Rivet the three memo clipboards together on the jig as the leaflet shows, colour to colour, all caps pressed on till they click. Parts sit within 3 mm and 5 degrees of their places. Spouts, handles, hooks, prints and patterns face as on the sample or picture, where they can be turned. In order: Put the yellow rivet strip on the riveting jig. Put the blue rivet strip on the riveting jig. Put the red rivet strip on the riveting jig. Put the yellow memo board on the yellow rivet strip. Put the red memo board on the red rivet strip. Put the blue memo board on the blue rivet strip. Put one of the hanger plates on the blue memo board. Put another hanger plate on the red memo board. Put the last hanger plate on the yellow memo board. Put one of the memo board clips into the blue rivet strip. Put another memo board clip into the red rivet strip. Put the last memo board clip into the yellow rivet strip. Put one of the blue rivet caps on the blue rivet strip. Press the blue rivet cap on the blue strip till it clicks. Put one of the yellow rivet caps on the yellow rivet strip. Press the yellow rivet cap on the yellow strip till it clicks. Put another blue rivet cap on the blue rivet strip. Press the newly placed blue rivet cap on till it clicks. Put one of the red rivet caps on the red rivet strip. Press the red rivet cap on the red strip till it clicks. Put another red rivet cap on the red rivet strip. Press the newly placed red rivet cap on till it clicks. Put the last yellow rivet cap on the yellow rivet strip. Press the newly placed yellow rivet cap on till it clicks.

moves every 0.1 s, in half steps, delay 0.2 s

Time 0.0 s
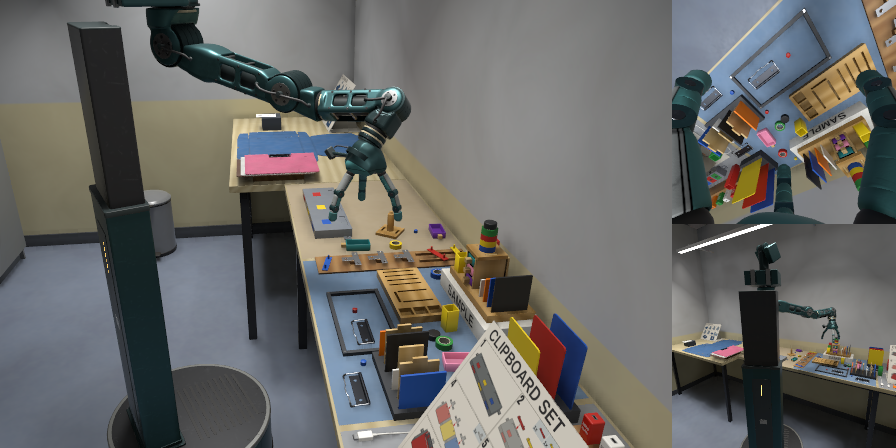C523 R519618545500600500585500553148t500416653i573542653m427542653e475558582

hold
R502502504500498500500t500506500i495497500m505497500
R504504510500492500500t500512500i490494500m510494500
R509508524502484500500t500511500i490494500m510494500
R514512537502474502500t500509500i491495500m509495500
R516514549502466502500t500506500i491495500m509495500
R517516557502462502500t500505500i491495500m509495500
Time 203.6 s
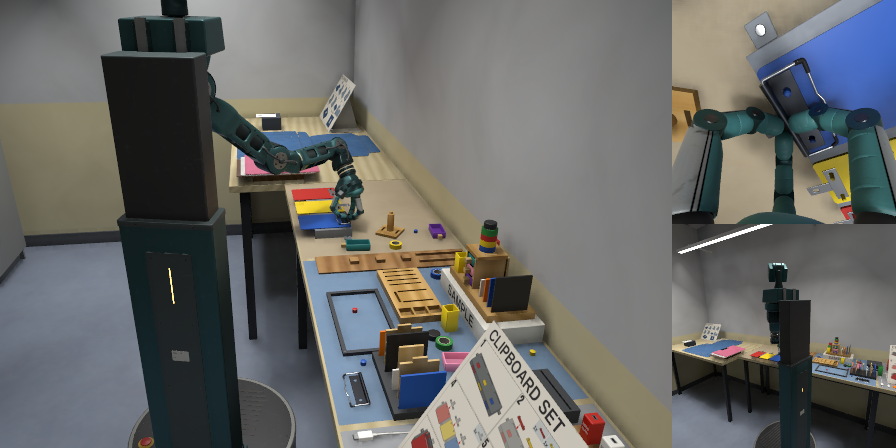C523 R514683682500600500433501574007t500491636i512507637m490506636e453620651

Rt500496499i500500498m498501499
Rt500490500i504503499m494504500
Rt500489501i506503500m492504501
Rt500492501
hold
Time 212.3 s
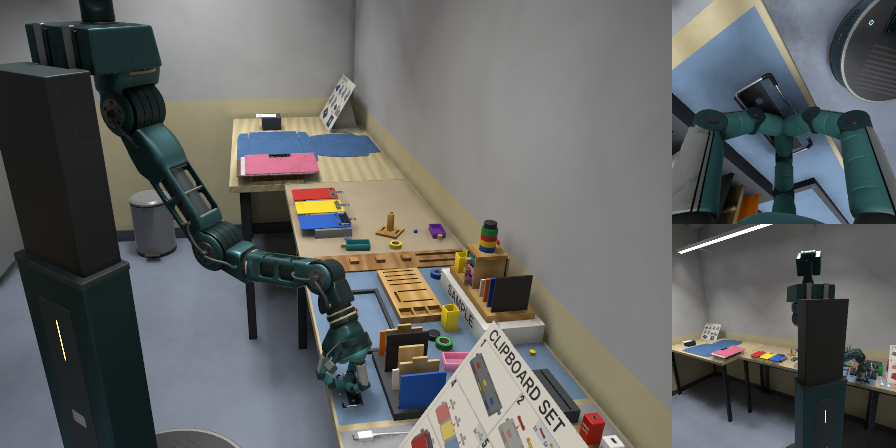C523 R509690475500600500436500577000t500492636i507504636m493504636e439630518

R500494500t500485502i513508501m487508501
R502490501t500479500i519511500m481511500
R504486502t500481500i517510500m483510500
R510484502t500490499i510506500m490506500
R516484503
R523486503
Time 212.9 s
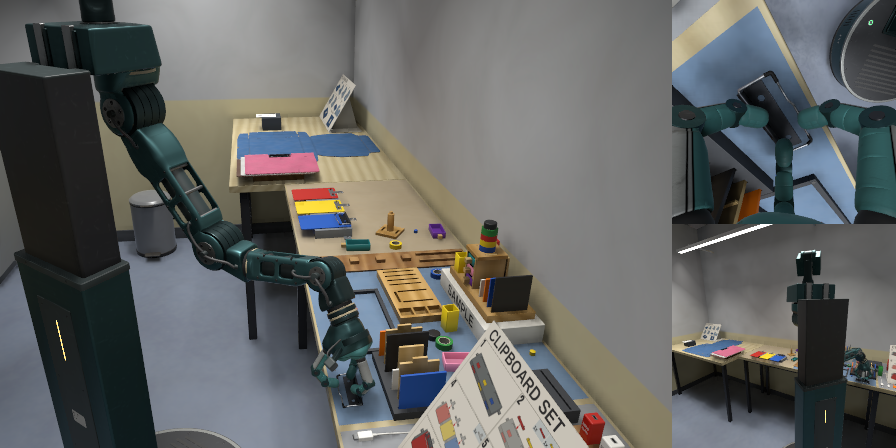C523 R510687475500600500436500577044t500469637i526515636m474515637e440630518

R526488505
R522492505t500501500
R516494504
Rm501500500
hold
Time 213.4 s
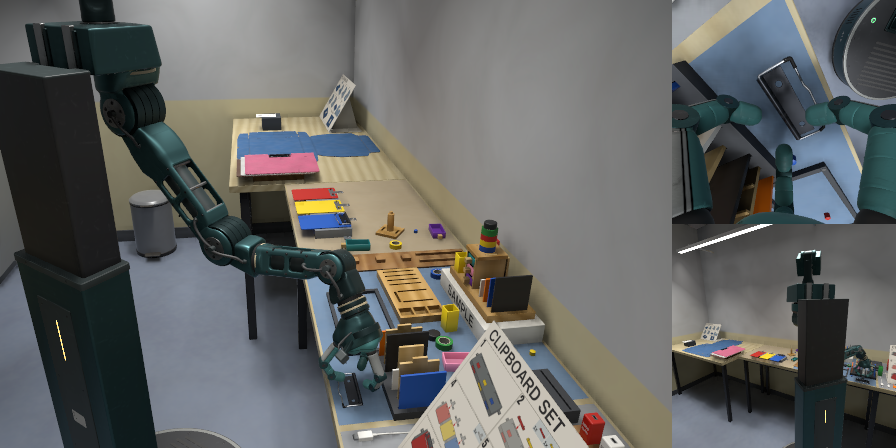C523 R516684476500600500436500577046t500469636i527516636m473516637e445626517

R500500500
hold
R500504500t500501500i498499500m503498500
R501520498t500503500i496498500m505497500
R501536498500502500500t500505500i496498500
R501536498500504500500t500505500i496498500m505497500
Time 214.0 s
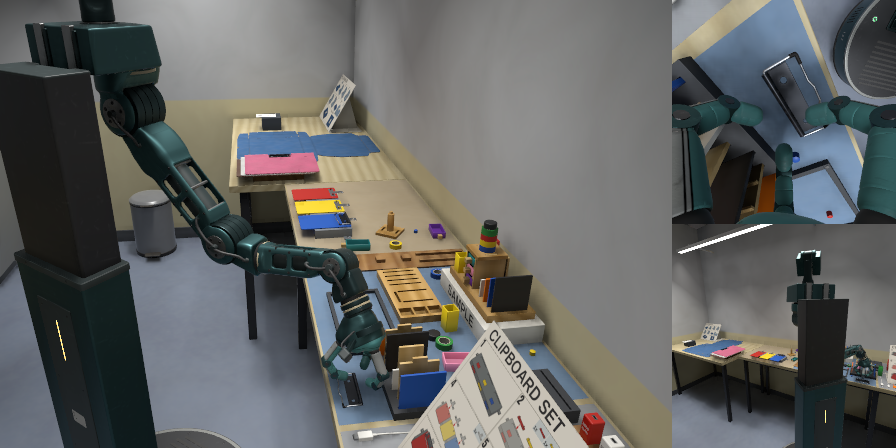C523 R516685476500600500436500577043t500470636i526515636m475515637e445626517

R500530500t500504500i496498500m505497500
R499518502t500503500i496498500m505497500
Rt500503500i496498500m505497500
R500500500t500503500i496498500m505497500
Rt500504500i496498500m505497500
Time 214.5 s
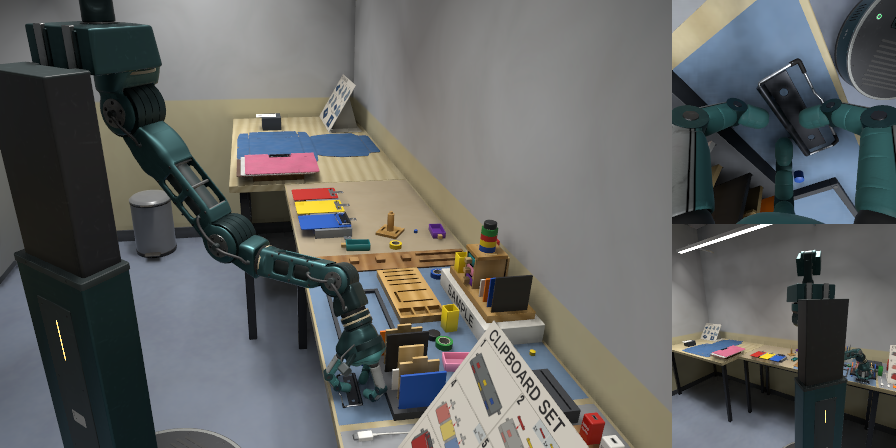C523 R516692476500600500438500578029t500476636i520512636m482510637e446625517

Rt500504500i496498500m505497500
Rt500504500i496498500m505497500
Rt500504500i496498500m505497500
Rt500504500i496498500m505497499
Rt500505500i496497500m505497499
